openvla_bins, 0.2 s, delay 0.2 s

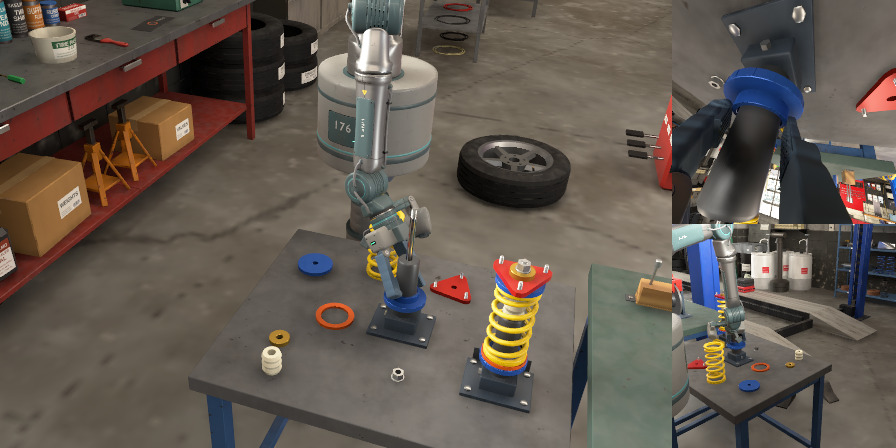R 181 132 1431, 45 89 -2, 72 -35 60, 62. Base. Camera 972, 3 -85 -53

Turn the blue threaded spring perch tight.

130 130 125 127 153 144 147 128 128 128
